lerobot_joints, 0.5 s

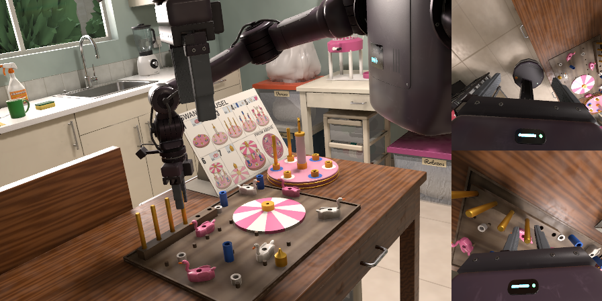R joints 73 49 -95 61 -70 -1 112, 543 -398 101, 0 0 -100, -18 -98 0, 32. L joints 149 30 -126 106 -77 46 167, 445 159 478, 0 0 -100, 21 -98 0, 110. Torso joints 808. Base. Camera 424 702 586, -1 -95 -31, -99 6 -13
{"right_j1.pos": 73.5, "right_j2.pos": 48.8, "right_j3.pos": -94.5, "right_j4.pos": 60.7, "right_j5.pos": -69.7, "right_j6.pos": -1.4, "right_j7.pos": 112.3, "right_grip.pos": 29, "left_j1.pos": 149.1, "left_j2.pos": 30.4, "left_j3.pos": -126.0, "left_j4.pos": 106.3, "left_j5.pos": -76.7, "left_j6.pos": 46.3, "left_j7.pos": 167.2, "left_grip.pos": 100, "t1.pos": 807.5, "forward.pos": 0.0, "left.pos": 0.0, "turn_left.pos": 0.0}

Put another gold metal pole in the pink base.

{"right_j1.pos": 73.1, "right_j2.pos": 48.5, "right_j3.pos": -94.6, "right_j4.pos": 60.1, "right_j5.pos": -69.2, "right_j6.pos": -1.3, "right_j7.pos": 112.0, "right_grip.pos": 0, "left_j1.pos": 149.1, "left_j2.pos": 30.4, "left_j3.pos": -126.0, "left_j4.pos": 106.3, "left_j5.pos": -76.7, "left_j6.pos": 46.3, "left_j7.pos": 167.2, "left_grip.pos": 100, "t1.pos": 807.5, "forward.pos": 0.1, "left.pos": 0.0, "turn_left.pos": 0.0}
